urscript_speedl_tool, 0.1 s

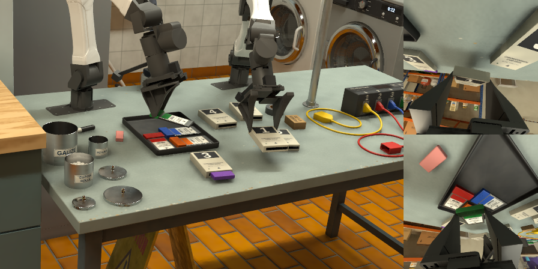R -56 638 1672, 37 91 -17, 25 8 96, 53. L 226 648 1645, 18 77 -61, 96 0 27, 70. Camera 714, 4 38 92, 100 -10 0

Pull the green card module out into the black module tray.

speedl(in_tool([0.061, 0.047, -0.019, 0.26, -0.08, 0.62]), a=5) # right
rq_move(110) # right
speedl(in_tool([-0.083, -0.067, 0.095, -0.32, -0.19, -0.47]), a=5) # left
rq_move(52) # left
